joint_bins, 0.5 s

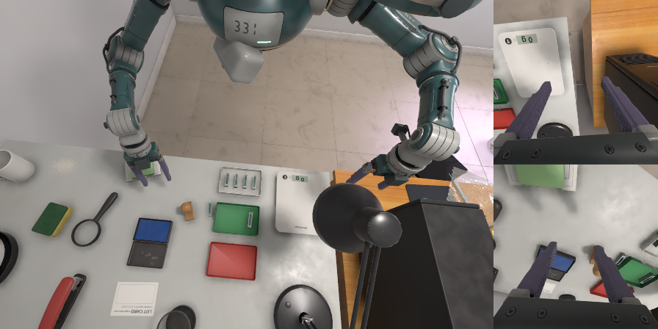R joints 18 39 -24 94 43 -80 1, 372 -256 104, 25 9 -96, -36 93 0, 60. L joints 59 62 -62 84 76 -89 18, 357 355 201, 0 0 -100, 0 100 0, 80. Torso joints 777. Camera 598 11 762, -43 1 -90, -9 99 5

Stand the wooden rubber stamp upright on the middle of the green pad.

181 71 99 65 100 125 136 191 128 128 128 128 128 128 128 255 128
